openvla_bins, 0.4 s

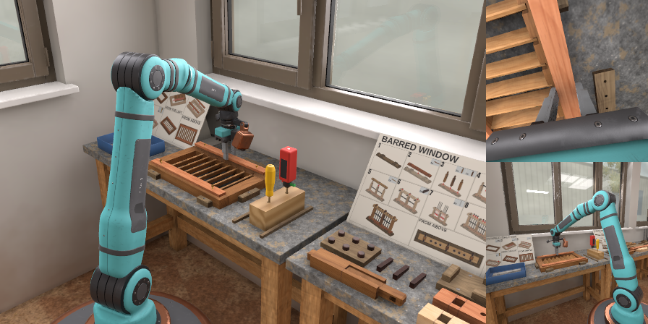R -52 -28 1851, 0 91 41, 72 -29 63, 31. Camera 797, -1 -91 -41

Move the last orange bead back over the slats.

123 122 120 128 128 128 0
